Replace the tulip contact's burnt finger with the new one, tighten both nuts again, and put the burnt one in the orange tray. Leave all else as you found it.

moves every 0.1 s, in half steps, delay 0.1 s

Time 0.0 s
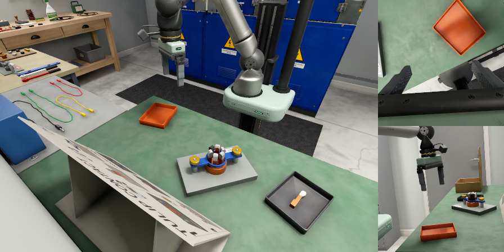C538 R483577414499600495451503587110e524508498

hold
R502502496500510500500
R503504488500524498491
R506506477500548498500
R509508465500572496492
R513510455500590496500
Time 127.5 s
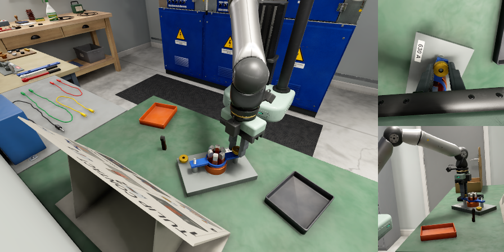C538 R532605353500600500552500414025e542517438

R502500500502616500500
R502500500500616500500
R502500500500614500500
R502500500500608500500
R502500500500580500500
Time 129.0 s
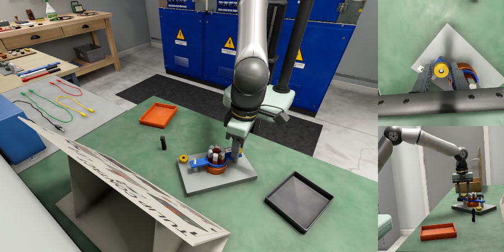C538 R532606353500600500462500407034e548516437

R500500500502384500500
R500500500500384498500
R500500500500384498500
R500500500500386500500e466510506
R502500500500384500500
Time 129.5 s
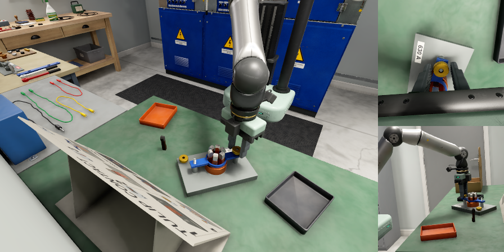C538 R532606353500600500567500426034e541517438

R500500500500384500500
R500502500500384500500
R500500500500384500500
R500500500500384500500e464518505
R500500500500386500500
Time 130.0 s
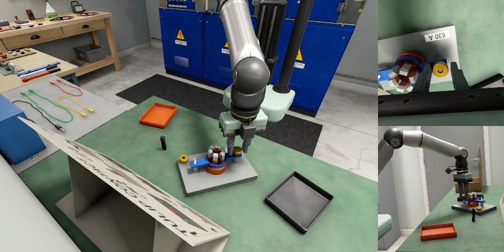C538 R533606353500600500596500528034e532521439

R498502500500386500500
R500500500500384500500
R500500500500384500500e464524503
R502500500500384500500
R500500500500384500500
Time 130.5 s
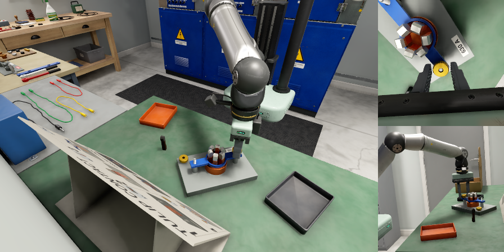C538 R533606353500600500516500599034e523526441

R500500500500384500500
R500502500500384500500e468532500
R500500500500384500500
R500500500500390498500
R500500500500422500500
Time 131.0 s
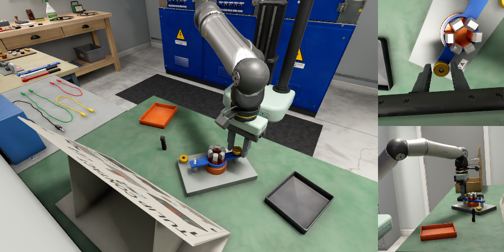C538 R533606353500600500418500557034e514534441

R500502500500458500466
R500500500500482500500
R500500500500494500500
hold
hold
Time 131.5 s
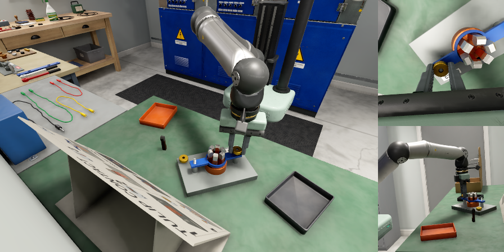C538 R532606353500600500402500520025e512537441

hold
R502500500500550500500
R502500500500600500500e518478501
R500500500500614500500
R500500500500616500500
R500500500500618500500
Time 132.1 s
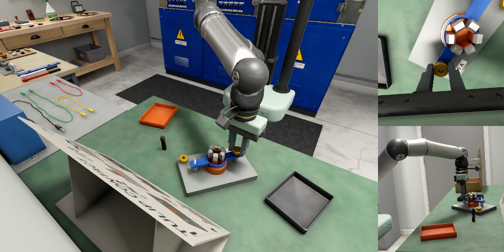C538 R532606353500600500430500572025e516533441

R500500500500616500500
R500500500500614500500e528480498
R500500500500616500500
R500500500500616500500
R500500500500616500500
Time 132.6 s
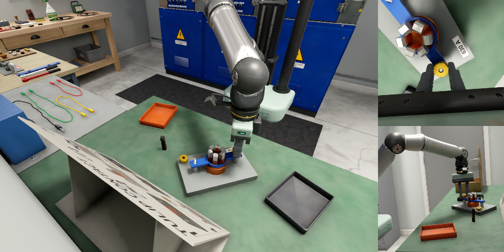C538 R532606353500600500535500594025e524525441

R500500500500616500500e528482496
R500500500500616500500
R500500500500616500500
R500500502500616500500
R500500502500616500500
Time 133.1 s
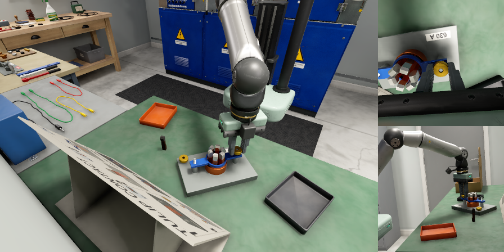C538 R532606353500600500600500509025e533520439

R502500502502616500500
R502500502502616500500e524492494
R502500502500616500500
R502500502500614500500
R502500500500614500500
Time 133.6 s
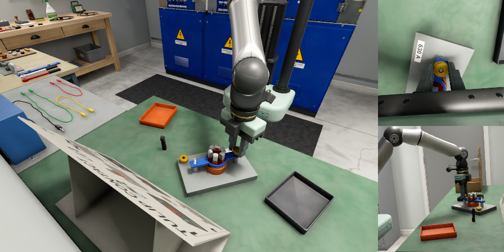C538 R532606353500600500551500414025e542517438

R502500500500616500500
R502500500500616500500
R502500500500616500500
R502500500500610500500e520500495
R502500500500578500500
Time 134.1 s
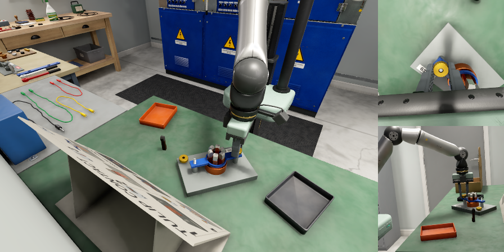C538 R532606353500600500445500416025e550515436

R502500500500544500510
R502500500500520500509
hold
hold
R500500500500490500500
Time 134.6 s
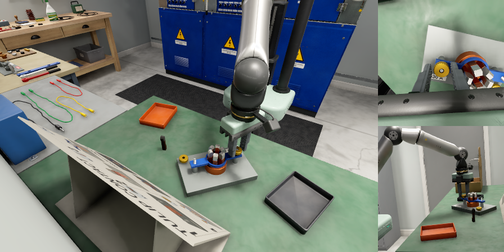C538 R533606353500600500416500445034e552515435

R500500500500450500500
R498502500500406500500
R498502500500388500500
R500500500500384500500
R500498500500384500500
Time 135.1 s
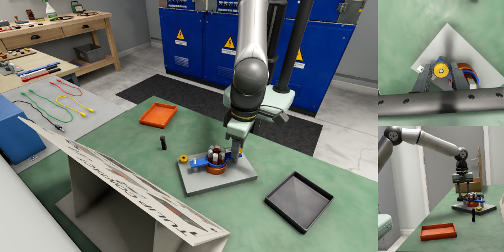C538 R532606353500600500462500407034e549516436

R500500500500384500500e466508506
R500500500500384500500
R500500500502384500500
R502500500502384500500
R500500500500384500500
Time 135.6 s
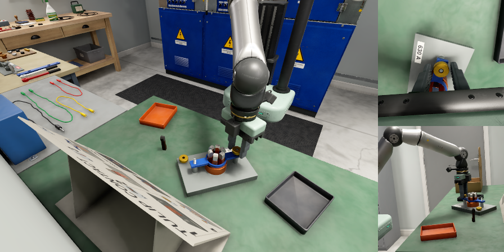C538 R533606353500600500567500426034e541518438

R500500500500384498500e464512507
R500502500500386498500
R498502500500386500500
R500500500500384500500
R500500500500384500500e464520505
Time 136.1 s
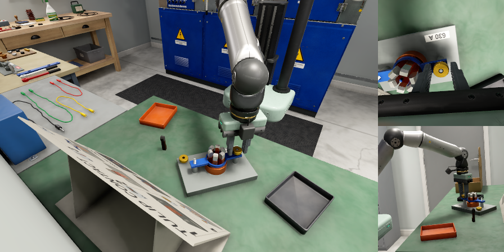C538 R532606353500600500596500528034e532521439

R500500500500384500500
R500500500500384500500
R500500500500384500500
R500500500500384500500e466526502
R500500500500384500500
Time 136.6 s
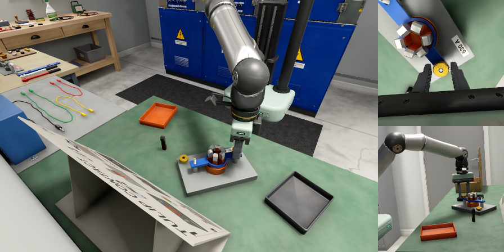C538 R532606353500600500516500599034e523526440

R500502500500386498500
R502500500500384498500
R500500500500384500500e470530500
R500500500500392500500
R498502500500422500500
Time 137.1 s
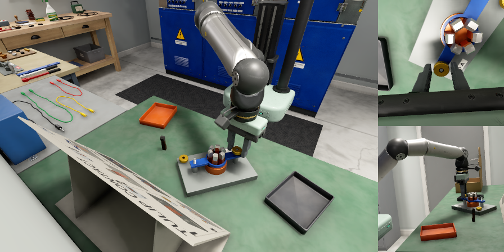C538 R533606353500600500418500557034e514534440

R500500500500456500466
R502500500500480500500
hold
hold
hold
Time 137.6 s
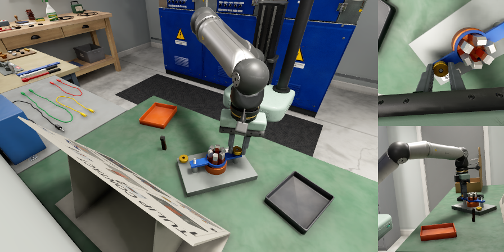C538 R532606353500600500402500520025e512537440

hold
R500500500500550500500
R502500500500600500500e518478503
R502500500500614500500
R502500500500616500500
R500500500500616500500
